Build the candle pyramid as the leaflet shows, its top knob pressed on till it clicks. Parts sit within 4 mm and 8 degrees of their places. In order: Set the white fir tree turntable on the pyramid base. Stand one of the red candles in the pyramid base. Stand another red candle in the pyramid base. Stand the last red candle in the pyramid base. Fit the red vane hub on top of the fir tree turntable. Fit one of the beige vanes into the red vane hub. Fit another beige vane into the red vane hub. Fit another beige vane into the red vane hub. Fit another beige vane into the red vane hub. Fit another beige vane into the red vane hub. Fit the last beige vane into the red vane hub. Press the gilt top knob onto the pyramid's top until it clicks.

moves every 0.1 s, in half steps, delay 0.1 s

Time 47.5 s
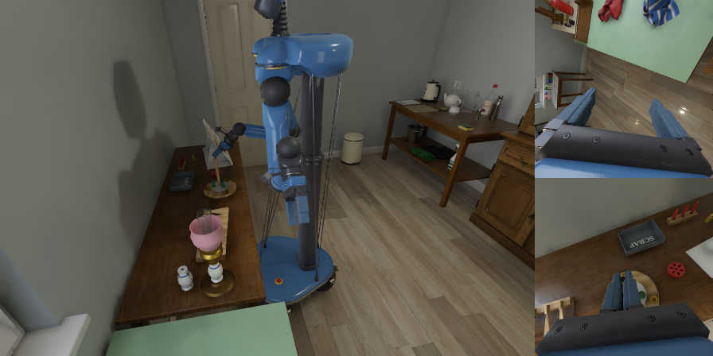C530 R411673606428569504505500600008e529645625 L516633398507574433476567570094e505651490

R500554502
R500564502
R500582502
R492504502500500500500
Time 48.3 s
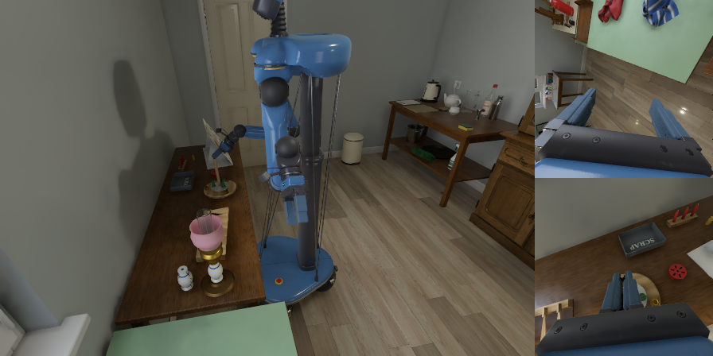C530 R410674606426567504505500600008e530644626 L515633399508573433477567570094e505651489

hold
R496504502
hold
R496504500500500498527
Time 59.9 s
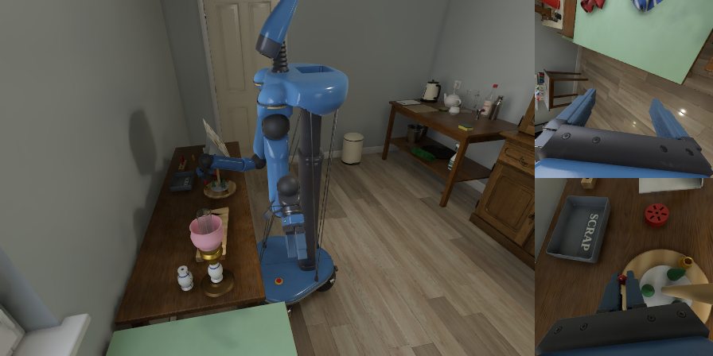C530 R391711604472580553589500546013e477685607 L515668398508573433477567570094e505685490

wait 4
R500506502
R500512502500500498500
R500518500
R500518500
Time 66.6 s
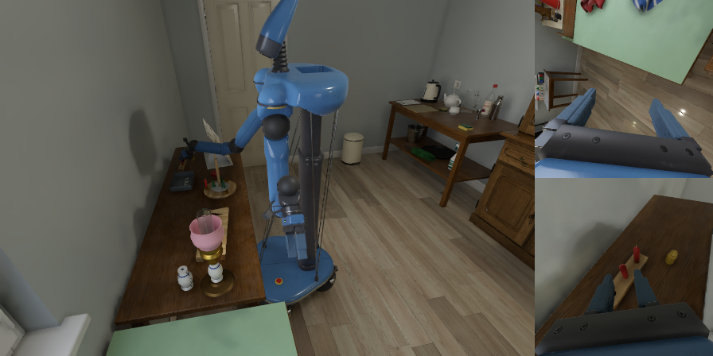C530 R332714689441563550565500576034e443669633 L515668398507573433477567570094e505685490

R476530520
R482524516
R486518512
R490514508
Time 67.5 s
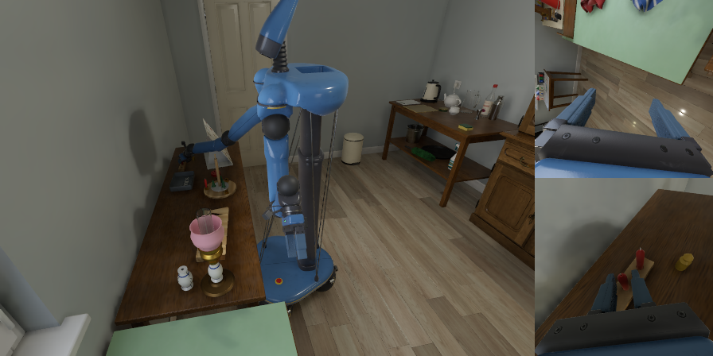C530 R326722694441563550565500576028e431658639 L515668398508573433477567570094e505685490

hold
R500500500500500500500
hold
hold
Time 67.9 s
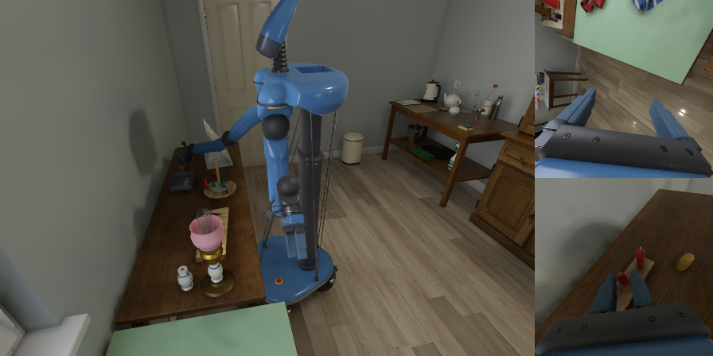C530 R326722694440563550564500577028e432658639 L515668398508573433477567570094e505685490

hold
hold
hold
R502490500
R502476500
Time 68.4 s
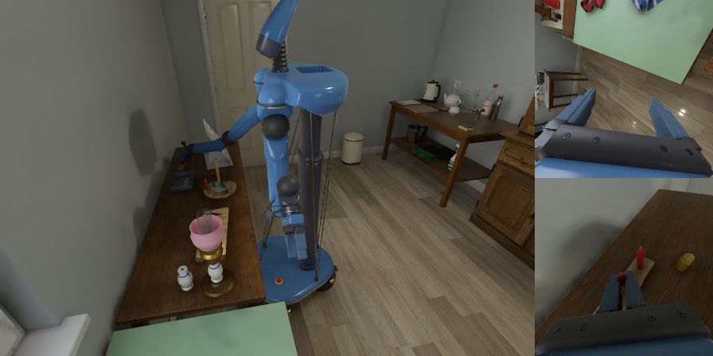C530 R326722694440563550564500577013e432658639 L515668398508573433477567570094e505685490

R502460498
R504446494
R510436484
R520434474502498500500
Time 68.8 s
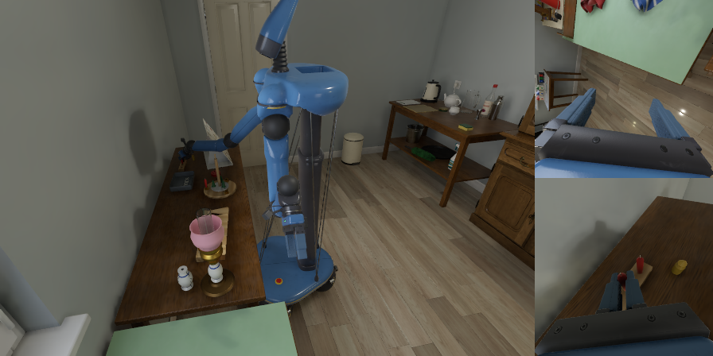C530 R326714694440563550564500577013e435662637 L515668398508573433477567570094e505685490

R526432464502496502500
R530428458500496502500
R534426450500496502500
R536426440502494504500
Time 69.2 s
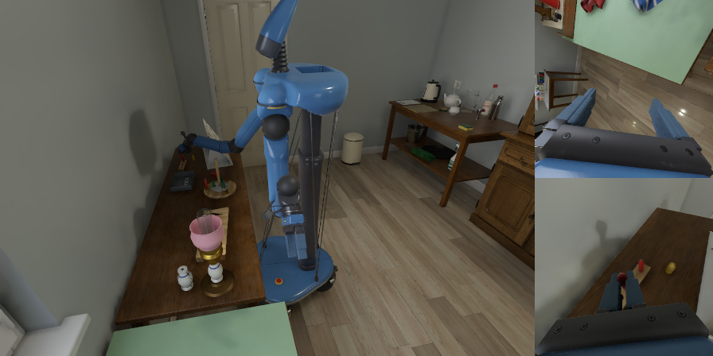C530 R332699686439562549562500578013e443670632 L515668398508573433477567570094e505685490

R537428436504494506500
R537430432502494506500
R539434428502494504500
R537438424502492504500
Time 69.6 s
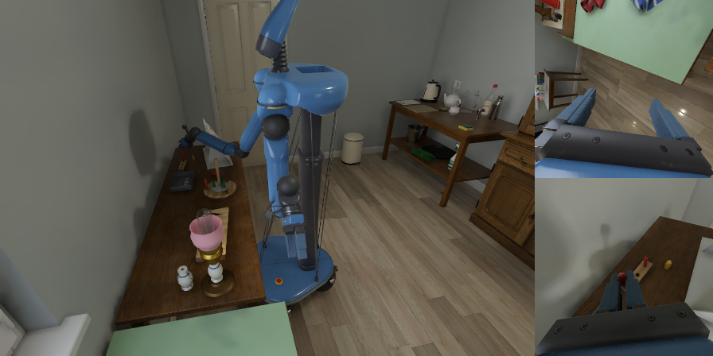C530 R340683672434559547559501581013e452676626 L515668398508573433477567570094e505685490

R535444420502490506500
R535448414502488506500
R535454410502488504500
R535460408502486504500
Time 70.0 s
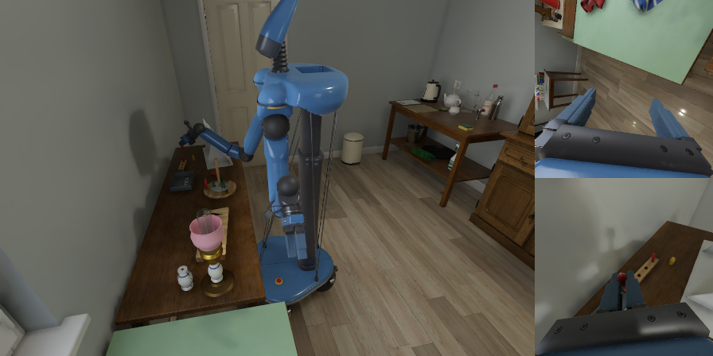C530 R349670654428555542552502585013e458679620 L515668398508573433477567570094e505685490

R533466404500484504500
R533472402500482502500
R535478400500480502500
R535484400500478502500
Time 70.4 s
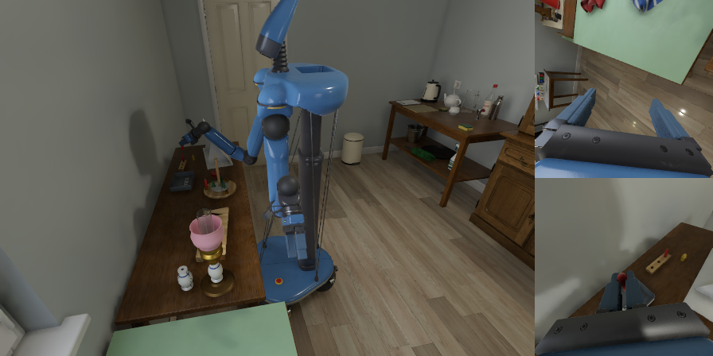C530 R357662633422553534542503591013e464682615 L515668398508573433477567570094e505685490

R539492400500476500500
R541500400500474498500
R547508400500474498500
R551516404500474496500
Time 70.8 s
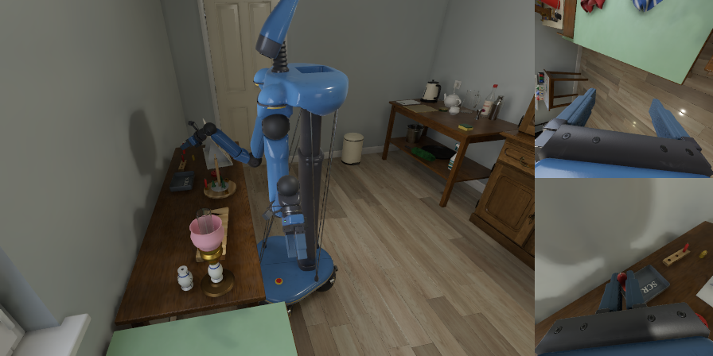C530 R366660611418553520525502597013e471684611 L515668398508573433477567570094e505685490

R559526414500474496500
R567536423500474496500
R574544437500476494500
R580552453500478494500
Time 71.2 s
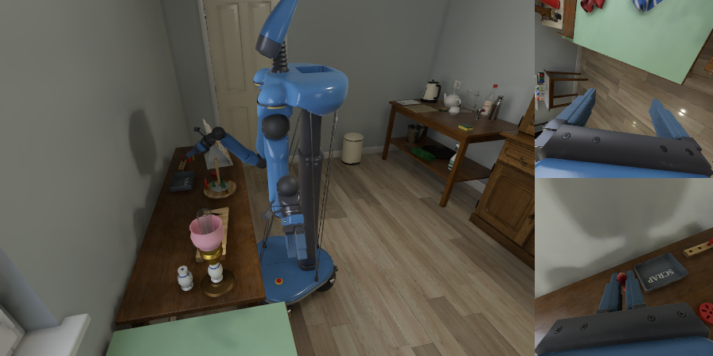C530 R379665592417555504506502600013e483686611 L515668398508573433477567570094e505685490

R582562469502482494500
R584566483502484494500
R582568495500486494500
R580570503500488494500
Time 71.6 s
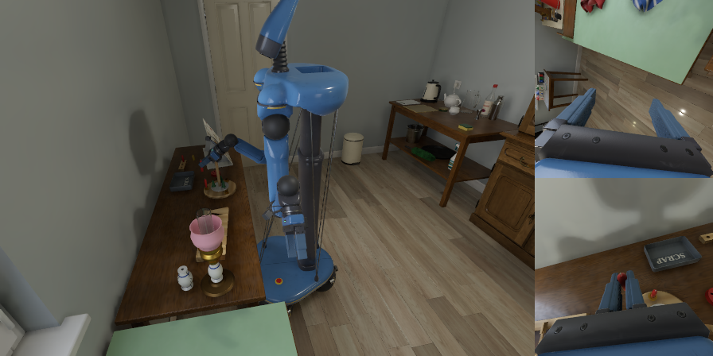C530 R397678585419559493492500600013e504686621 L515668398508573433477567570094e505685490

R578572509502490494500
R574574515502492496500
R566576517502494498500
R558576518500496498500
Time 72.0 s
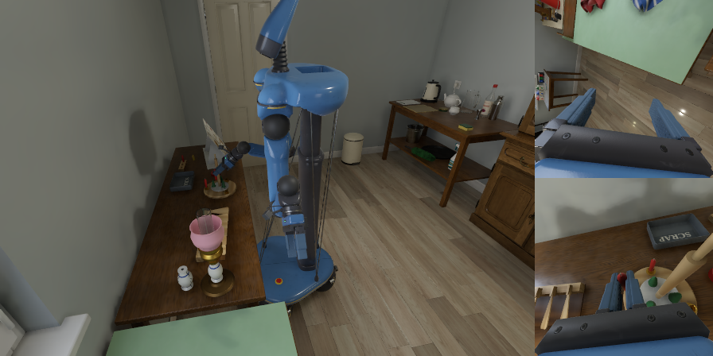C530 R414694587422562488484500599013e525679635 L515668398508573433477567570094e505685490

R542568516500498498500
R524552510
R510534504
hold
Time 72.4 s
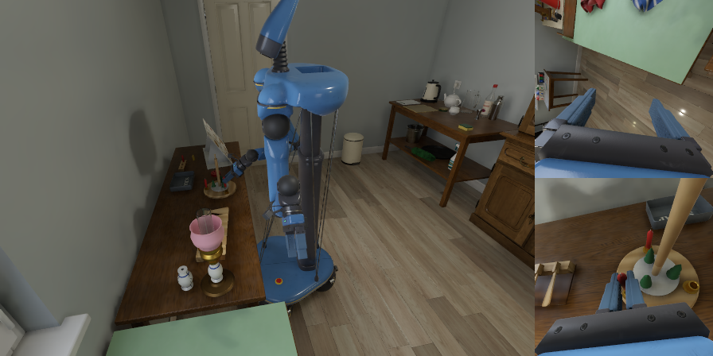C530 R424708590423563486482500598013e534672644 L516668398507573433477567570094e505685490

R500502500
hold
hold
R500502498
R498506498
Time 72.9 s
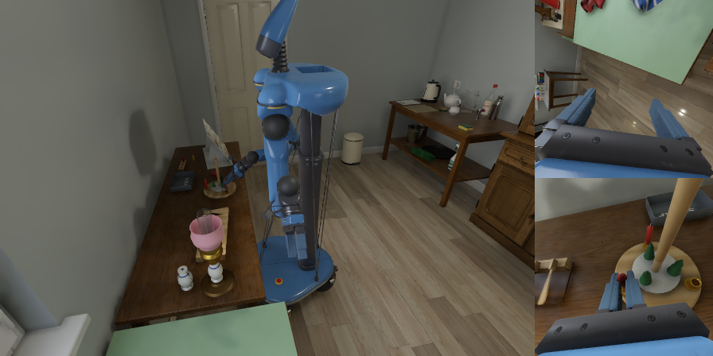C530 R424710590423563486482500598013e534672644 L515668398508573433477567570094e505685490

R498510498
R498512498
R500512498
R500512500
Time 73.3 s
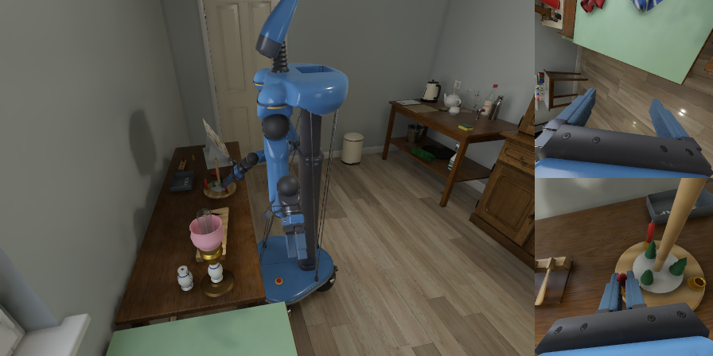C530 R424713589423563486482500598013e534673644 L515668398508573433477567570094e505685490

R500512500
R500512500
R500512500
R502516500
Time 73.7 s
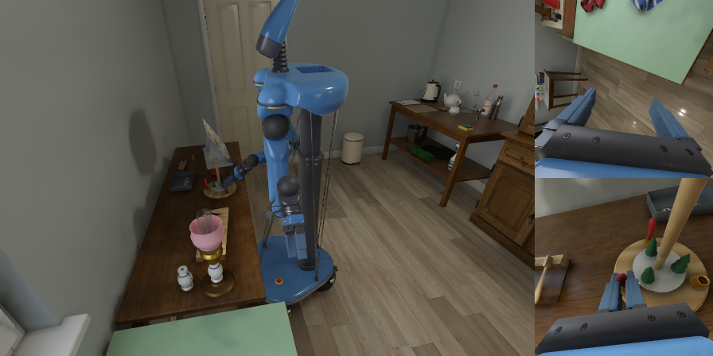C530 R424715589423563486482500598013e533673644 L515668398507573433477567570094e505685490

R500514500
R500510500
R500506500
hold
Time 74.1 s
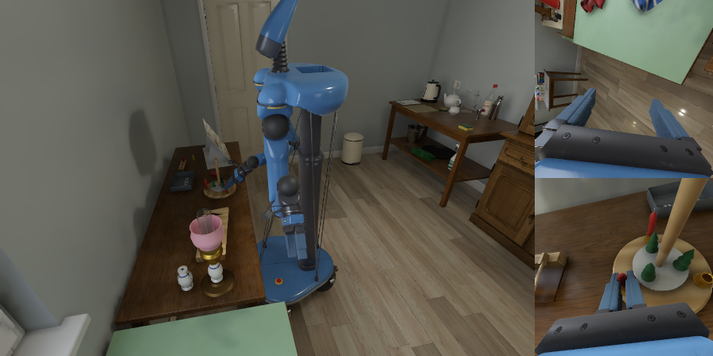C530 R424718589423563486482500598013e533673644 L515668398508573433477567570094e505685490

R500500500500500498500
hold
hold
R500500500500500500517
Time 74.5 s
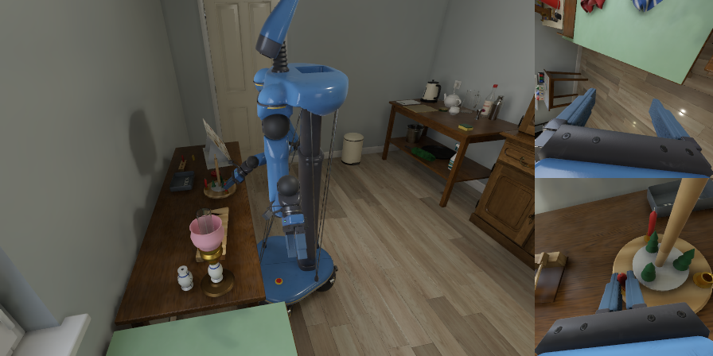C530 R424718589424563486482500598013e533673644 L515668398508573433477567570094e505685490

hold
hold
hold
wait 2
R502498502
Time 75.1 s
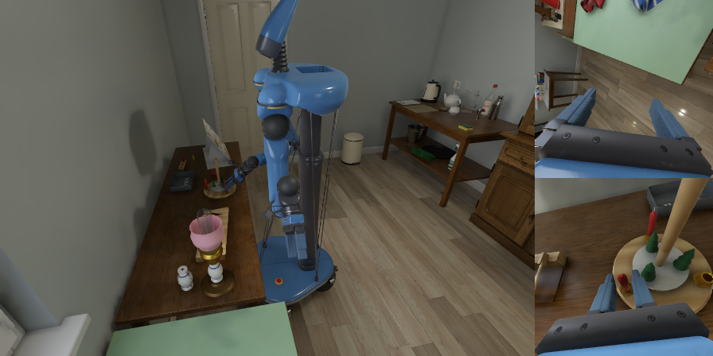C530 R424718589424563486482500598030e533673644 L515668398508573433477567570094e505685490

R514486504
R528470506500500500506
R534456516500504502500
R532450528500510500500
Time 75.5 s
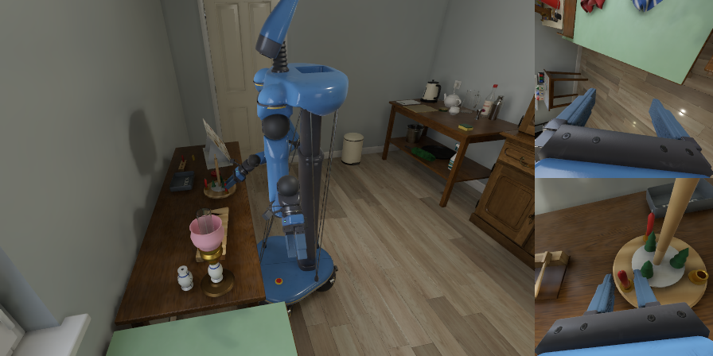C530 R427715590424563486482500598036e534671647 L515668398508573433477567570094e505685490

R514454550500520500500
R493462568500532500500
R477470574500538502500
R469476574500538502500
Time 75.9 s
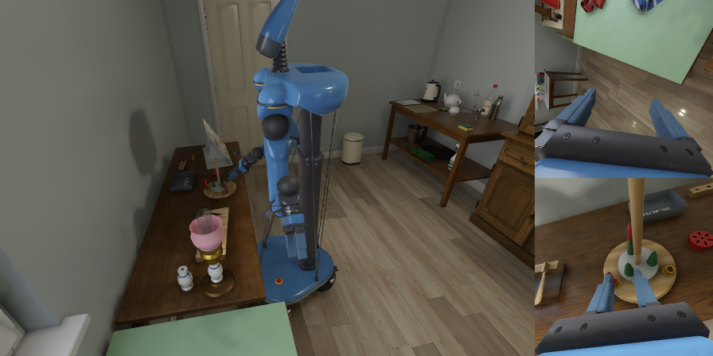C530 R430705600423563498497500600036e539667650 L515668399507573433477567570094e505685490

R463480576502538502500
R459482580502538500500
R453484584500538500500
R447484586500536502500
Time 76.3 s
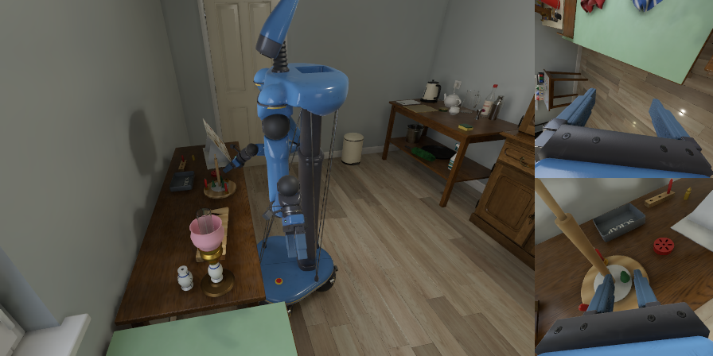C530 R422701617425563520526500597036e541672633 L515668398507573433477567570094e505685490

R439486586502534502500
R433488585502532502500
R427492581502526502500
R421494577502522500500
